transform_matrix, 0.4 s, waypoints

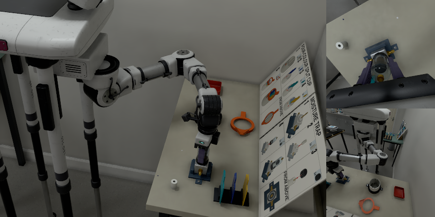R 633 -82 82, -1 1 -100, 20 98 1, 41. Base. Camera 635 -1119 1037, -12 80 -59, 98 18 4
matrix: -0.980 0.201 -0.008 0.633 0.201 0.980 0.008 -0.082 0.009 0.006 -1.000 0.082; gripper: 0.041
base: 0.000 0.000 0.000

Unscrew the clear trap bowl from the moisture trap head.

matrix: -0.754 -0.657 -0.001 0.633 -0.657 0.754 0.006 -0.082 -0.003 0.005 -1.000 0.084; gripper: 0.032
